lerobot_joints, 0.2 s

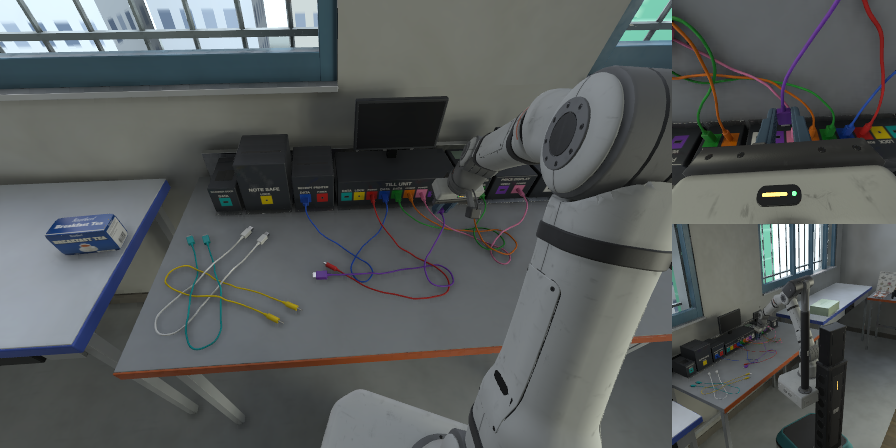R joints -5 25 105 13 32 -30, 636 73 71, 30 15 -94, -41 91 1, 20. Torso joints 391. Base. Head 17 46. Camera 1 174 604, 66 21 -72, 30 -95 0
{"j1.pos": -4.6, "j2.pos": 24.6, "j3.pos": 105.2, "j4.pos": 13.1, "j5.pos": 32.4, "j6.pos": -29.8, "grip.pos": 18, "t1.pos": 390.7, "forward.pos": 0.0, "left.pos": 0.0, "turn_left.pos": 0.0, "pan.pos": 17.4, "tilt.pos": 45.8}

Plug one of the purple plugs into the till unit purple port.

{"j1.pos": -4.1, "j2.pos": 28.7, "j3.pos": 100.4, "j4.pos": 11.5, "j5.pos": 32.2, "j6.pos": -26.1, "grip.pos": 0, "t1.pos": 390.8, "forward.pos": 0.2, "left.pos": 0.0, "turn_left.pos": 0.0, "pan.pos": 17.4, "tilt.pos": 45.8}
